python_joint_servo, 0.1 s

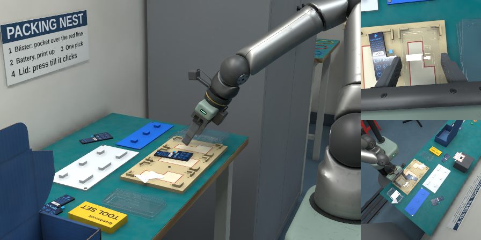R joints -93 -46 -88 138 -87 41 63, 461 -75 46, 50 0 -87, 0 -100 0, 66. Torso joints 387. Camera -36 1035 527, 41 -85 -34, -90 -44 1
arm.servo_j([-1.622, -0.801, -1.539, 2.414, -1.518, 0.713, 1.093])
arm.gripper.move(0.066)
torso.move(0.387)

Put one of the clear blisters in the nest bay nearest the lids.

arm.servo_j([-1.627, -0.800, -1.551, 2.417, -1.532, 0.710, 1.104])
arm.gripper.move(0.063)
